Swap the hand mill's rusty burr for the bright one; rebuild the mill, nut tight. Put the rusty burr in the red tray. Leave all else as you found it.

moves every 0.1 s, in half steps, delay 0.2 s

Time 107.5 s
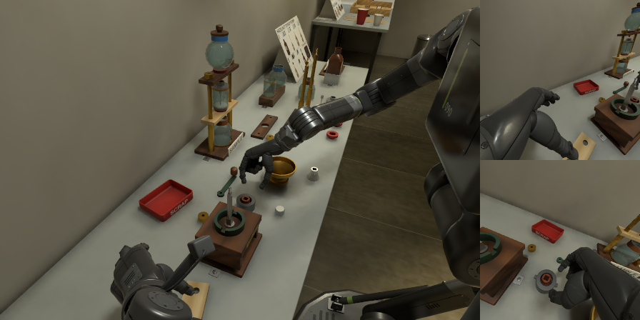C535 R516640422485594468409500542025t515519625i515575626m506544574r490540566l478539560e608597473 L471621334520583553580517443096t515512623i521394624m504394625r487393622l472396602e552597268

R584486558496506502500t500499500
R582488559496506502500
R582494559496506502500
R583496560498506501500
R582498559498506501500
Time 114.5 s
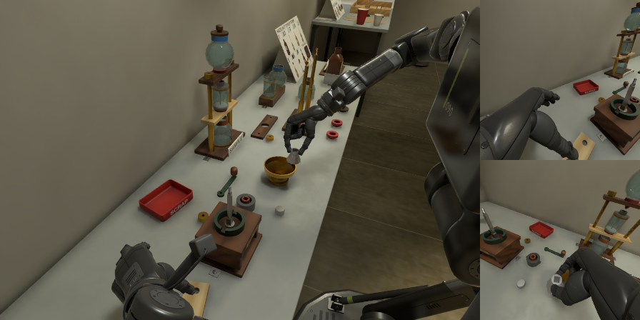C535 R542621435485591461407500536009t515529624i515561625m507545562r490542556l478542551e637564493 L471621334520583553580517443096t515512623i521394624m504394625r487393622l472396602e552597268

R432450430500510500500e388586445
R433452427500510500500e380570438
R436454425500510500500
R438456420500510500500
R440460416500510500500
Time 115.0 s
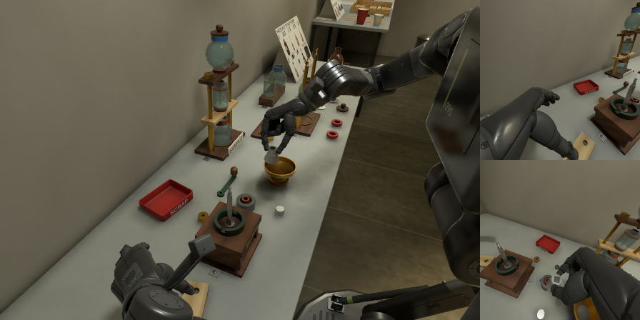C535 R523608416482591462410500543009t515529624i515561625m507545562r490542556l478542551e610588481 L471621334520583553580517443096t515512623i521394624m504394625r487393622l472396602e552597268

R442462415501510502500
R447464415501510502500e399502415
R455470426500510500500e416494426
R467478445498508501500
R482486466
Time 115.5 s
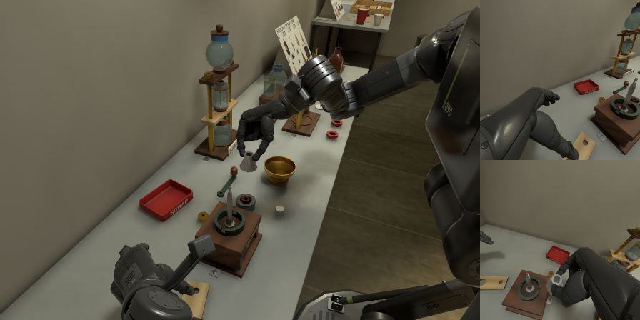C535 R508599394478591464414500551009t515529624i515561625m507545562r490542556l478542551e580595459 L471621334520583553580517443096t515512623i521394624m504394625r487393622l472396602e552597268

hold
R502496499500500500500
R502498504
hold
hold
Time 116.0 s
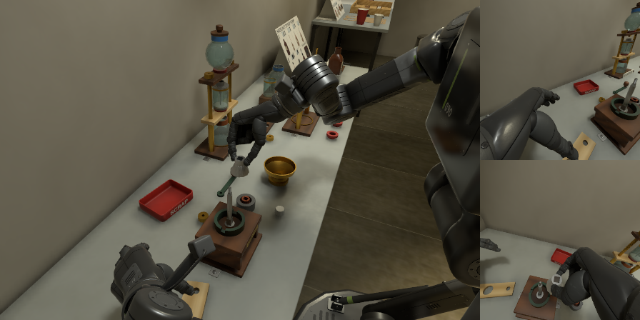C535 R504597388477591464415500553009t515529624i515561625m507545562r490542556l478542551e572594450 L471621334520583553580517443096t515512623i521394624m504394625r487393622l472396602e552597268

hold
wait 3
R504496503
R506496503
hold
R504498503
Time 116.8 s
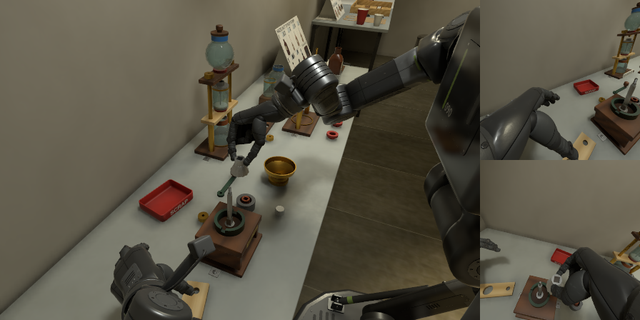C535 R504597388477591464415500553009t515529624i515561625m507545562r490542556l478542551e572594450 L471621334520583553580517443096t515512623i521394624m504394625r487393622l472396602e552597268

hold
hold
R493498486498502501500
R482498469498504501500
R477502460499504503500
R478510466497504504500
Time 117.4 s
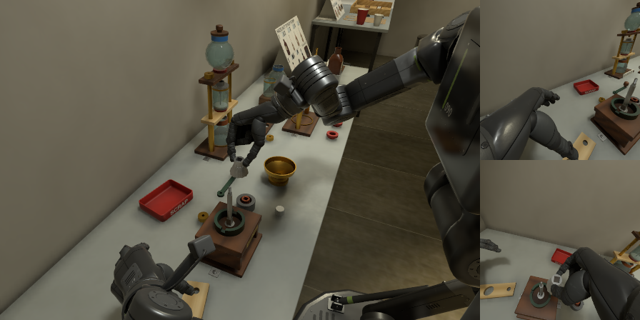C535 R503597387477590464416500554009t515529624i515561625m507545562r490542556l478542551e571594449 L471621334520583553580517443096t515512623i521394624m504394625r487393622l472396602e552597268

R488520481
R499528494
R503530501e512508505
R503530501
R501522502
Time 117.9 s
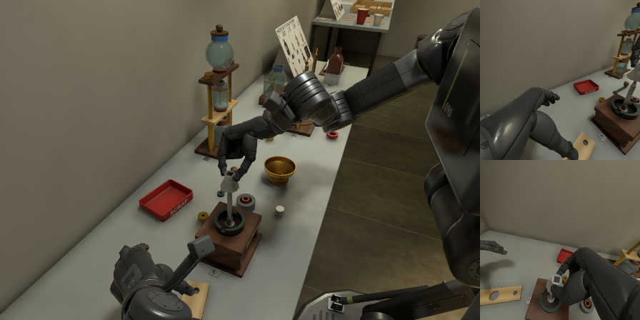C535 R499602380475590463417500556009t515529624i515561625m507545562r490542556l478542551e569596443 L471621334520583553580517443096t515512623i521394624m504394625r487393622l472396602e552597268

R501516502
R503510501
R503510501
hold
R504500503
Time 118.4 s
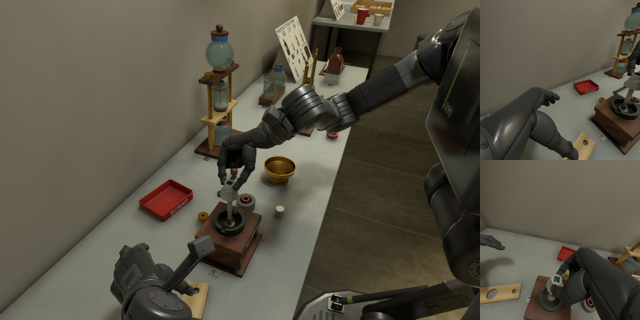C535 R499608380475590463417500556009t515529624i515561625m507545562r490542556l478542551e572597444 L471621334520583553580517443096t515512623i521394624m504394625r487393622l472396602e552597268

hold
hold
R503516501
R503534501
R503546501
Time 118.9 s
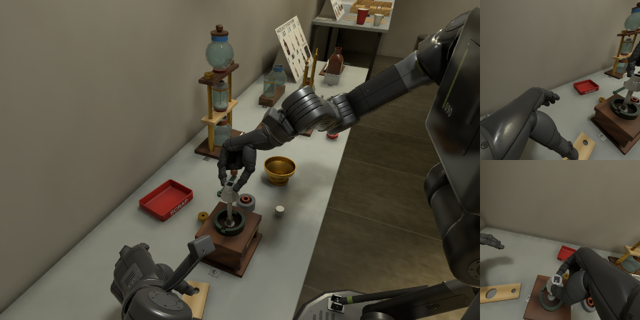C535 R499609380475590463417499556009t515529624i515561625m507545562r490542556l478542551e572598444 L471621334520583553580517443096t515512623i521394624m504394625r487393622l472396602e552597268

R501548502
R502546504e515510503
R504542503e513508504
R503530501
R501518502
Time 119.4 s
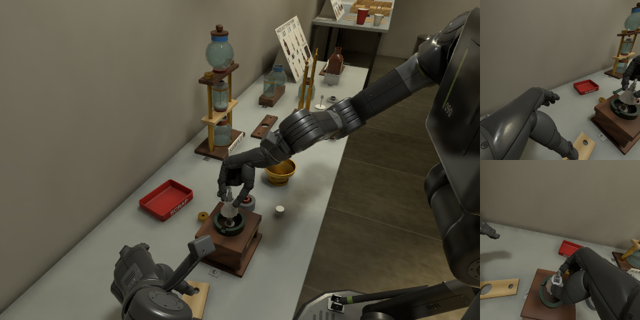C535 R499621380475590463417500556009t515529624i515561625m507545562r490542556l478542551e577601444 L471621334520583553580517443096t515512623i521394624m504394625r487393622l472396602e552597268

R501510502
R503510501
hold
hold
hold
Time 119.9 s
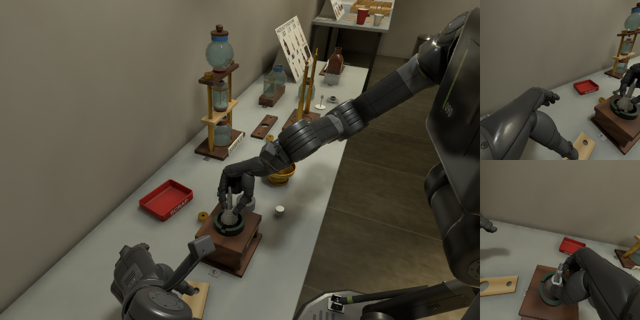C535 R499626380475590463417500556009t515529624i515561625m507545562r490542556l478542551e579603444 L471621334520583553580517443096t515512623i521394624m504394625r487393622l472396602e552597268

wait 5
R501504502
R503510501
R503516501
R501514502
R501508502
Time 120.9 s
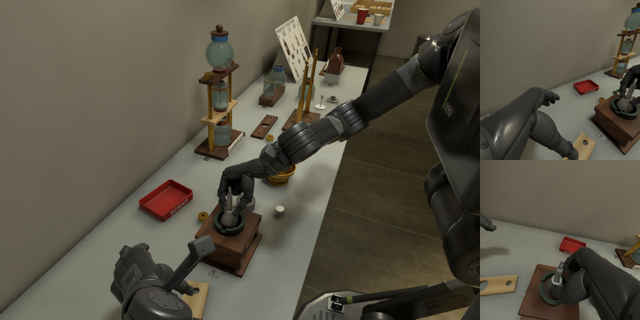C535 R499628380475590463417500556009t515529624i515561625m507545562r490542556l478542551e580603444 L471621334520583553580517443096t515512623i521394624m504394625r487393622l472396602e552597268

hold
R503498501
Rt503517495r500501500
Rt502513497i502487496
Rt501504499i501496499
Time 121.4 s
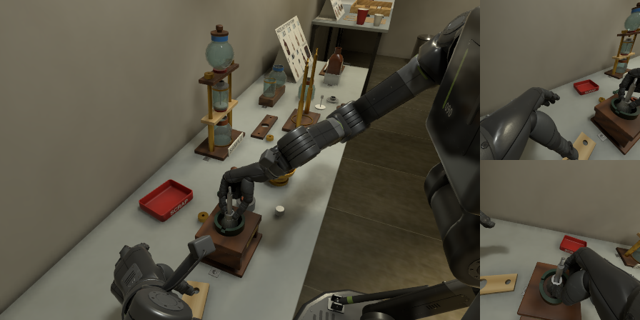C535 R499630380475590463417500556009t515529624i515561625m507545562r490542556l478542551e581604444 L471621334520583553580517443096t515512623i521394624m504394625r487393622l472396602e552597268

Rt500499500i500501500r500499500
Rt500499500i500501500
Rt500498500i500502500
Rt500498500i500502500
Rt500495500i500507500m500500502r500500501l500499501
Rt500491500i500511500r500498503
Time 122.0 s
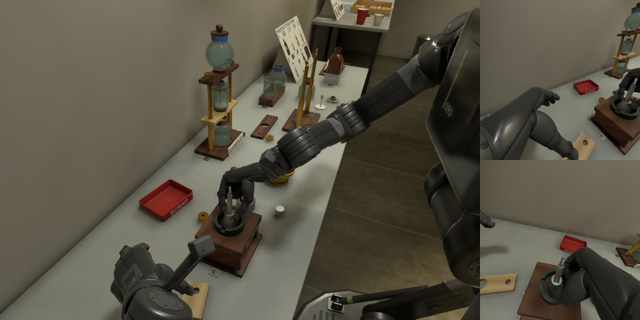C535 R499630380475590463417500556013t515526624i515563626m507545562r490542556l478542551e581604444 L471621334520583553580517443096t515512623i521394624m504394625r487393622l472396602e552597268

Rt500493500m500498507r500499506l501498505
Rm500498508l501499504
Rt500499500m499499507r500500503
Rm499501505r500500502l501499503
Rr500500502
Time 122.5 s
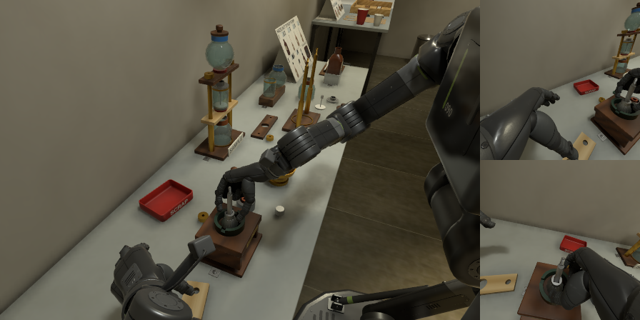C535 R499630380475590463417500556025t515518624i515574626m507543569r490540561l479540555e581604444 L471621334520583553580517443096t515512623i521394624m504394625r487393622l472396602e552597268

Rr500500502l500499503
Rm500500501r500500502
Rr500500502
hold
R502496504
R510486515
R520474530t500498500i499502500
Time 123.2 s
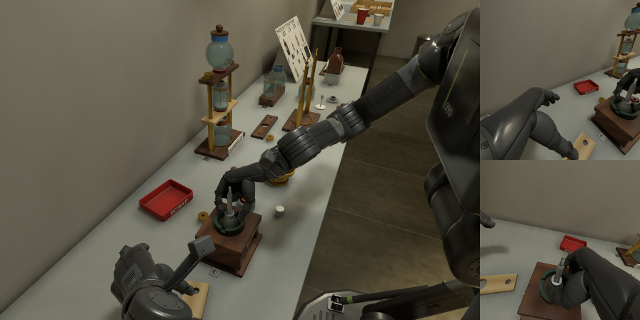C535 R499630380475590463417500556026t515518624i516575626m506544574r490540566l478538559e581604444 L471621334520583553580517443096t515512623i521394624m504394625r487393622l472396602e552597268

R529476551500498500500e521488550
R529488568500494500500e532482567
R527508583502492499500t500496500i500505500e547480577
R527526592501490497500t500499500i500502500
R526534593501488497500t500494500i500506500
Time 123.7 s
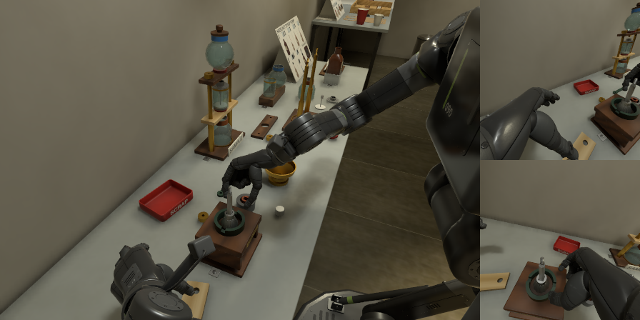C535 R503626389475590463416499554029t515516624i515577626m506544574r490540566l478538559e585602454 L471621334520583553580517443096t515512623i521394624m504394625r487393622l472396602e552597268

R524534594500486500500t500498500i500502500
R525534591500488500500t500493500i500507500
R522532586502490499500t500497500i500502500e553460558
R518524565502492499500t500493500i500507500e536464542
R512518550502494499500t500494500
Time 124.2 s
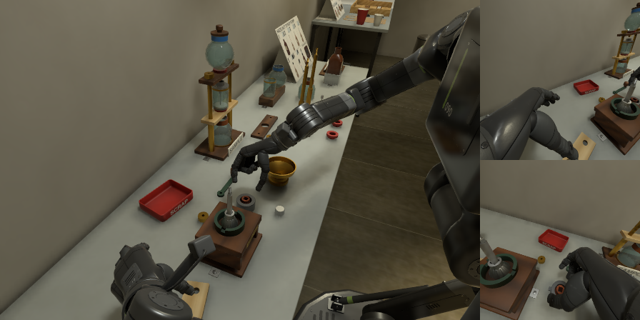C535 R509634411480590462411500546036t515512624i515582626m506544574r490540566l478538559e602595473 L471621334520583553580517443096t515512623i521394624m504394625r487393622l472396602e552597268

R507510526500496500500
hold
hold
hold
hold
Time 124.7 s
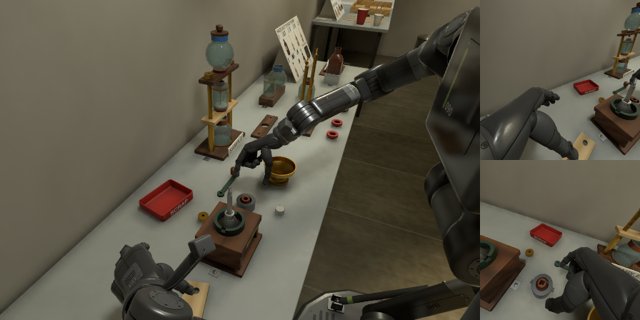C535 R513639424483591461409500541049t515503625i515590626m506544574r490540566l478538559e608589479 L471621334520583553580517443096t515512623i521394624m504394625r487393622l472396602e552597268

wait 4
R502500499
hold
hold
hold
R494520489500498500500
R491540478500496500500
R487554471500496500500
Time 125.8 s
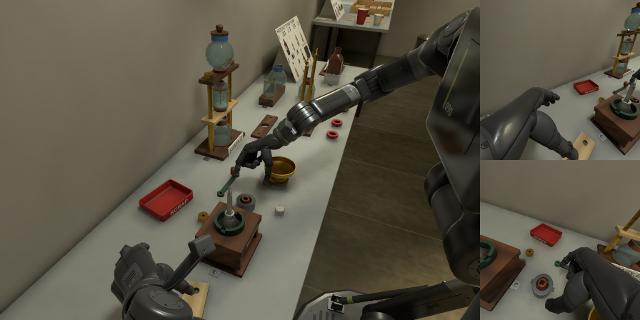C535 R513639424483591461409500541049t515503625i515590626m506544574r490540566l478538559e608589479 L471621334520583553580517443096t515512623i521394624m504394625r487393622l472396602e552597268

R488554472500496500500
R491548478
R495534487
R499516494501500502500
hold
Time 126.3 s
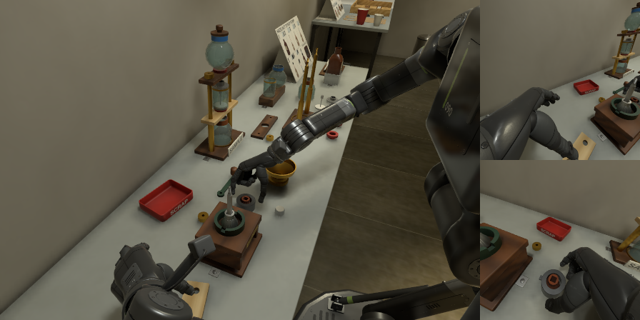C535 R510652417485591461407501538049t515503625i515590626m506544574r490540566l478538559e604596472 L471621334520583553580517443096t515512623i521394624m504394625r487393622l472396602e552597268

R501498502
Rt500502500
Rt500504500i500498500
Rt500504500
Rt500504500i500497500
Rt500504500
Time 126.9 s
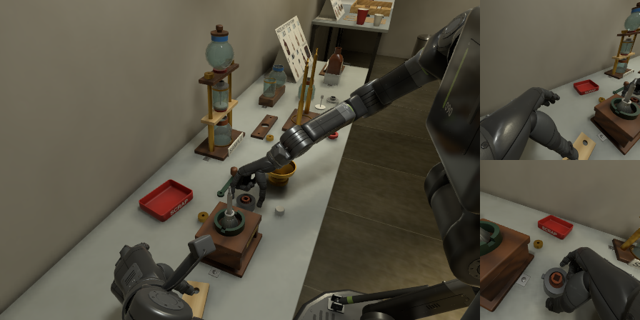C535 R509654417484591461407500538046t515505625i515589626m506544574r490540566l478538559e604597471 L471621334520583553580517443096t515512623i521394624m504394625r487393622l472396602e552597268

Rt500504500i500498500
Rt500503500i500497500
Rt500503500
Rt500503500i500497500
Rt500499500i500497500
Ri500497500
Ri500497500
Ri500496500
Ri500495500
Ri500494500
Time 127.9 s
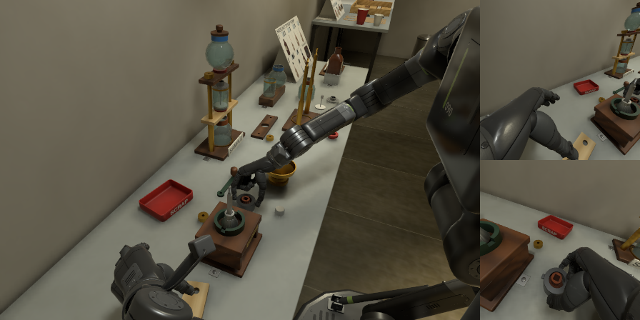C535 R509654417484591461407500538037t515510625i515580626m506544574r490540566l478538559e604597471 L471621334520583553580517443096t515512623i521394624m504394625r487393622l472396602e552597268

Rt500504500i500496499
Rt501513499i501489498m500500497r500500498l500501499
Rt501521497i502482496r500500497l501501497
Rt501522497i502480496m500500497r500500497
Rt502524496i503477495m500500497r500500497l501501497
Rm500500497r500500497
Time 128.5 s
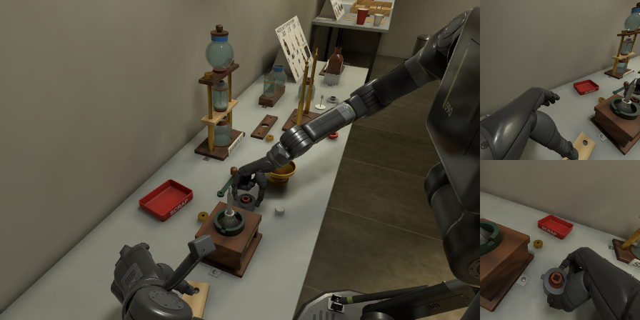C535 R509654417484591461407500538033t515512624i515577625m506544572r490540564l479539557e604597471 L471621334520583553580517443096t515512623i521394624m504394625r487393622l472396602e552597268

Rm500500497r500500497l500500498
Rm500500497r500500497l500500498
hold
Rm500500497r500501497l500501498
hold
Rm500500497l500501498
